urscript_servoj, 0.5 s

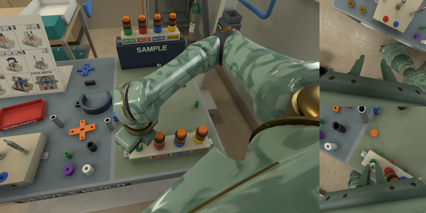R joints 80 39 -90 139 102 -112 120, 322 -120 932, 13 4 -99, 27 -96 0, 15. L joints 101 75 -79 117 145 -130 -110, 399 366 1082, 0 0 -100, -35 -94 0, 47. Torso joints 328. Base. Head -39 52. Camera 128 -47 1357, 48 -38 -79, -63 -78 0
servoj([1.4003, 0.6890, -1.5657, 2.4328, 1.7818, -1.9612, 2.1013]) # right
rq_move(221) # right
servoj([1.7690, 1.3056, -1.3702, 2.0358, 2.5320, -2.2641, -1.9276]) # left
rq_move(146) # left
set_torso([0.328])
set_base([0.000, 0.000, 0.0000])
set_head([-0.6756, 0.9080])

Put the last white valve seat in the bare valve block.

servoj([1.3753, 0.6919, -1.5702, 2.4188, 1.7487, -1.9521, 2.0810]) # right
rq_move(240) # right
set_base([0.000, 0.000, 0.0003])
